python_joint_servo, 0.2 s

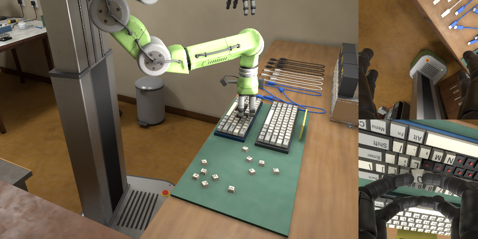R joints -25 4 23 73 137 118 75, 486 -19 856, 8 -2 -100, -1 100 -2, 9, tips 18 -13 131, 18 12 131, -18 6 130, -18 -6 130. L joints 39 -5 93 30 106 163 -168, 424 476 1116, 0 0 -100, 56 -83 0, 126, tips 18 74 147, 18 -74 147, -18 -74 147, -18 74 147. Torso joints 807. Base. Camera 429 -938 1378, -17 84 -52, 98 20 0
right.servo_j([-0.442, 0.062, 0.406, 1.271, 2.400, 2.060, 1.301])
right.gripper.move(0.009)
right.move_thumb(0.018, -0.013, 0.131)
right.move_index(0.018, 0.012, 0.131)
right.move_middle(-0.018, 0.006, 0.130)
right.move_ring(-0.018, -0.006, 0.130)
left.servo_j([0.682, -0.094, 1.629, 0.528, 1.856, 2.852, -2.939])
left.gripper.move(0.126)
left.move_thumb(0.018, 0.074, 0.147)
left.move_index(0.018, -0.074, 0.147)
left.move_middle(-0.018, -0.074, 0.147)
left.move_ring(-0.018, 0.074, 0.147)
torso.move(0.807)
base.move(0.000, 0.000, 0.000)

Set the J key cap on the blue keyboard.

right.servo_j([-0.496, 0.116, 0.367, 1.239, 2.400, 2.051, 1.535])
right.gripper.move(0.000)
right.move_thumb(0.018, -0.009, 0.130)
right.move_index(0.018, 0.007, 0.128)
right.move_middle(-0.018, 0.004, 0.128)
right.move_ring(-0.018, -0.004, 0.128)
left.servo_j([0.682, -0.094, 1.630, 0.527, 1.856, 2.853, -2.940])
